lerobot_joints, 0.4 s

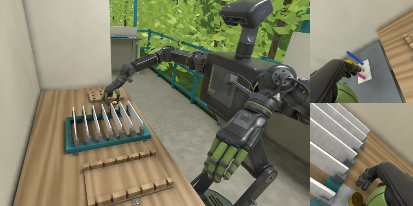R joints 66 84 -81 99 71 -41 23, 473 -461 904, -1 0 -100, 100 0 -1, 38, tips 11 17 125, 24 71 126, 6 69 124, -10 41 66, -22 39 60. L joints 106 89 -78 139 78 -92 61, 348 338 1107, 0 0 -100, -97 -25 0, 96, tips 15 12 123, 21 -106 124, 4 -106 125, -13 -107 122, -28 -104 102. Torso joints 436. Base. Camera 666 616 1434, -36 -83 -43, -93 37 7
{"right_j1.pos": 66.0, "right_j2.pos": 83.6, "right_j3.pos": -81.1, "right_j4.pos": 98.7, "right_j5.pos": 71.3, "right_j6.pos": -40.9, "right_j7.pos": 23.0, "right_grip.pos": 39, "right_thumb_x.pos": 10.5, "right_thumb_y.pos": 17.1, "right_thumb_z.pos": 125.0, "right_index_x.pos": 24.1, "right_index_y.pos": 70.6, "right_index_z.pos": 125.7, "right_middle_x.pos": 6.1, "right_middle_y.pos": 68.9, "right_middle_z.pos": 124.2, "right_ring_x.pos": -10.3, "right_ring_y.pos": 40.7, "right_ring_z.pos": 65.8, "right_little_x.pos": -21.7, "right_little_y.pos": 39.0, "right_little_z.pos": 59.5, "left_j1.pos": 105.7, "left_j2.pos": 89.1, "left_j3.pos": -77.7, "left_j4.pos": 138.6, "left_j5.pos": 78.2, "left_j6.pos": -91.6, "left_j7.pos": 61.5, "left_grip.pos": 100, "left_thumb_x.pos": 15.0, "left_thumb_y.pos": 12.0, "left_thumb_z.pos": 123.1, "left_index_x.pos": 21.1, "left_index_y.pos": -105.6, "left_index_z.pos": 124.2, "left_middle_x.pos": 4.0, "left_middle_y.pos": -106.2, "left_middle_z.pos": 125.3, "left_ring_x.pos": -12.6, "left_ring_y.pos": -106.9, "left_ring_z.pos": 121.5, "left_little_x.pos": -28.1, "left_little_y.pos": -104.4, "left_little_z.pos": 102.2, "t1.pos": 435.5, "forward.pos": 0.0, "left.pos": 0.0, "turn_left.pos": 0.0}

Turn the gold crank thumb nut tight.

{"right_j1.pos": 70.4, "right_j2.pos": 87.4, "right_j3.pos": -87.6, "right_j4.pos": 107.7, "right_j5.pos": 64.8, "right_j6.pos": -40.4, "right_j7.pos": 31.9, "right_grip.pos": 29, "right_thumb_x.pos": 17.3, "right_thumb_y.pos": 28.0, "right_thumb_z.pos": 123.9, "right_index_x.pos": 24.1, "right_index_y.pos": 70.1, "right_index_z.pos": 125.8, "right_middle_x.pos": 5.9, "right_middle_y.pos": 70.2, "right_middle_z.pos": 125.6, "right_ring_x.pos": -10.3, "right_ring_y.pos": 40.6, "right_ring_z.pos": 65.8, "right_little_x.pos": -21.5, "right_little_y.pos": 39.1, "right_little_z.pos": 59.6, "left_j1.pos": 105.8, "left_j2.pos": 89.2, "left_j3.pos": -77.6, "left_j4.pos": 138.7, "left_j5.pos": 78.3, "left_j6.pos": -91.6, "left_j7.pos": 61.5, "left_grip.pos": 100, "left_thumb_x.pos": 15.0, "left_thumb_y.pos": 11.9, "left_thumb_z.pos": 123.1, "left_index_x.pos": 21.1, "left_index_y.pos": -105.6, "left_index_z.pos": 124.2, "left_middle_x.pos": 4.0, "left_middle_y.pos": -106.2, "left_middle_z.pos": 125.3, "left_ring_x.pos": -12.6, "left_ring_y.pos": -106.9, "left_ring_z.pos": 121.5, "left_little_x.pos": -28.1, "left_little_y.pos": -104.4, "left_little_z.pos": 102.2, "t1.pos": 435.5, "forward.pos": -0.1, "left.pos": 0.0, "turn_left.pos": 0.1}
